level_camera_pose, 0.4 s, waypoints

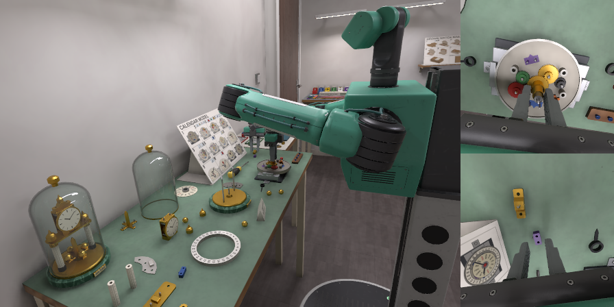R 101 487 1397, -4 99 -11, 94 0 -33, 25. L 167 453 1161, 0 100 0, 41 0 91, 21. Base. Camera 1383, -2 34 94, 100 7 0
R525622599496599489594500467025 L542613540500600500541500591021 B500500500

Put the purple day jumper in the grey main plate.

R525625599497599489595500470025 L542609540500600500541500591021
